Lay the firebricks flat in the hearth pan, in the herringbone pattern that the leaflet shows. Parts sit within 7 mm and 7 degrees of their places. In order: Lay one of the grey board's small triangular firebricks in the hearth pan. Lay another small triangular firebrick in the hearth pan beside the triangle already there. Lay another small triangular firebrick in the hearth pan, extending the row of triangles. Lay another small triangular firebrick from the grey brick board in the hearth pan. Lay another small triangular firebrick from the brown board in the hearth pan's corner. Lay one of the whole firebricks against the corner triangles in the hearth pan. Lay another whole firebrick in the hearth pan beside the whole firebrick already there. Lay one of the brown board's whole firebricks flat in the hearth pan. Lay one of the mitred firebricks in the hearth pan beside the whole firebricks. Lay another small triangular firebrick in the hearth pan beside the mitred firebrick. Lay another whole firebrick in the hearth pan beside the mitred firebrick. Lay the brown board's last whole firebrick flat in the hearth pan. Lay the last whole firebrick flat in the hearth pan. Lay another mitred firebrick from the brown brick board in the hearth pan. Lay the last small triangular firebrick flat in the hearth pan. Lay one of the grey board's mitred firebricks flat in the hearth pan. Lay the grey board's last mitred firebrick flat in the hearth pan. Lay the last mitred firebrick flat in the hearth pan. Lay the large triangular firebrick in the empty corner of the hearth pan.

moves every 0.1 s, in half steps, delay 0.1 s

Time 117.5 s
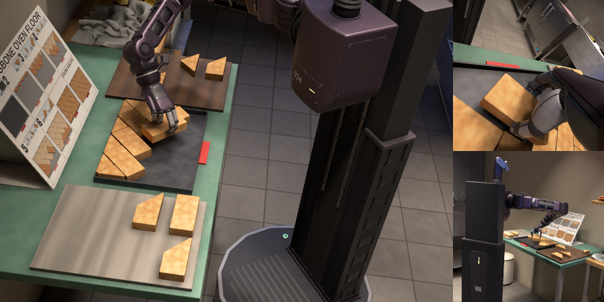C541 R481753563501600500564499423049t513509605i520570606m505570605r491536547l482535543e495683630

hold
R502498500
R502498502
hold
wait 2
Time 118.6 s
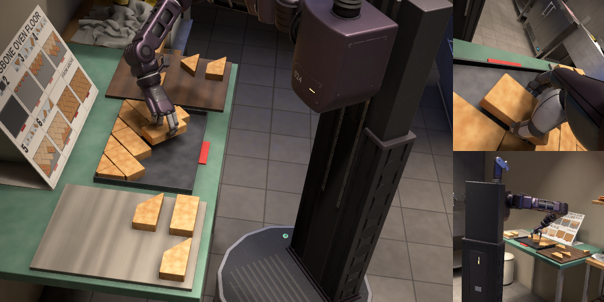C541 R481756563500600500564500423049t513509605i520570606m505570605r491536547l482535543e494685629

R502512498502500502500
R501508496507500507500
R501508494514500512500
R501508494521500517500
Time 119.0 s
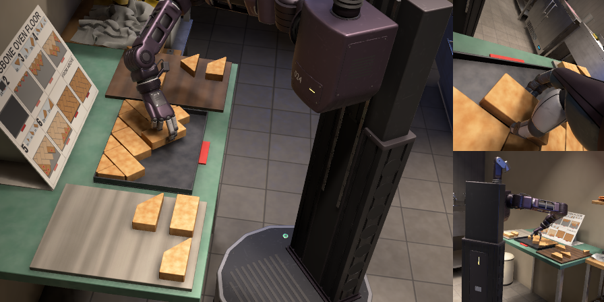C541 R480759562498600502564503423049t513509605i520570606m505570605r491536547l482535543e493685628

R503510493523500519500t500516498i499492500m500491499
R503506495518500513500t500505500i500497500m500497500
Rt500499500i500501500m500501500
Rt500497500i500503500m500503500
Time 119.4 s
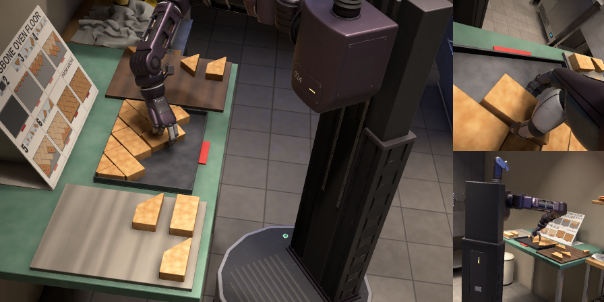C541 R480761562488598515562519424052t512508605i520572606m505572606r491536547l482535543e492684625

Rt500495500i500504500m500504500
Rr500500501l500500501
Rr500497503l500499504
Rr500498505
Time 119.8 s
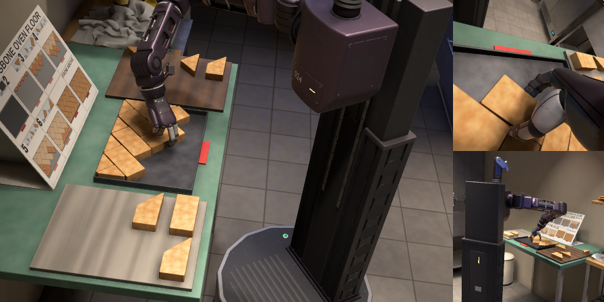C541 R480761562488598515562519424060t512503605i520576606m505576606r491535548l482534544e492684625

Rr500499503
Rr500500502l501498503
Rr500500502l501499503
hold
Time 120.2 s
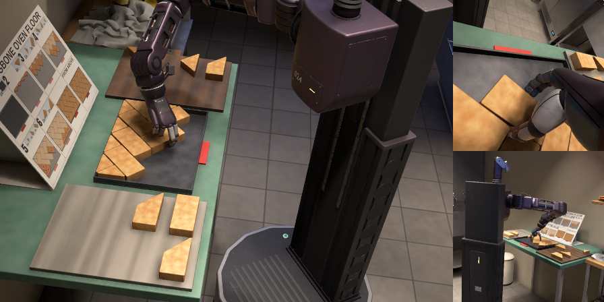C541 R480761562488598515562519424060t512503605i520576606m505576606r492534552l482532548e492684625

Rr500500502
Rr500500502l500500501
R502490500
R502476500498500500500
R503458492493498497500r500500501e503484508
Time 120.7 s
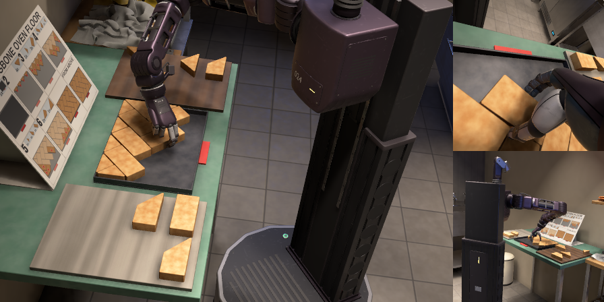C541 R480760562488598515562519424060t512503605i520576606m505576606r492533555l482532550e492684626

R507444479486490490500e501482504
R513448452482478487500t500497500i500503500m500503500e487488482
R520468418480464485500
R530488386482450487500
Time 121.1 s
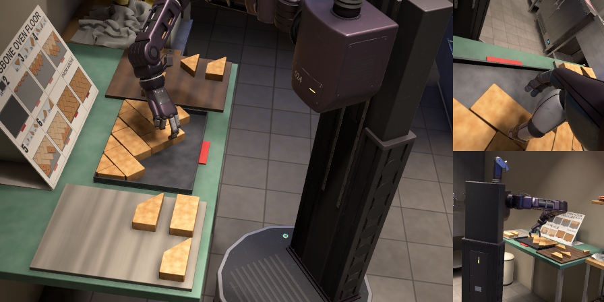C541 R482751556493600505570509429064t512501605i520577606m505577606r492533555l482532550e490682623

R535496365487442492500
R538498359492438497500e455520357
R540500359494438501500e464512340
R539500357494442503500
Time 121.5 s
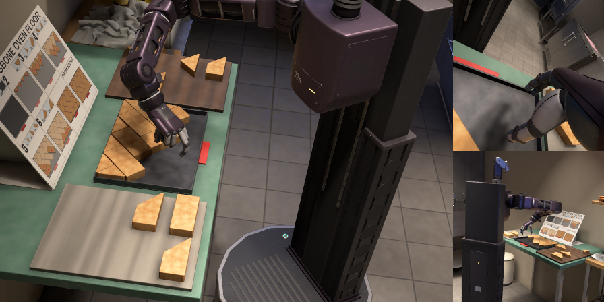C541 R488751532498600496591500459066t512500605i520578606m505579606r492533555l482532550e481686597

R537498357494450503500
R538498361494464503500
R538498371494480503500e521510371
R533500392494490503500
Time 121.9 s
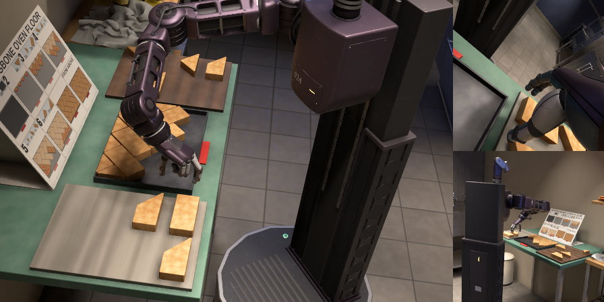C541 R495751506499600493599500488066t512500605i520578606m505579606r492533555l482532550e483689568

R523500422
R514500456496500501500
hold
hold
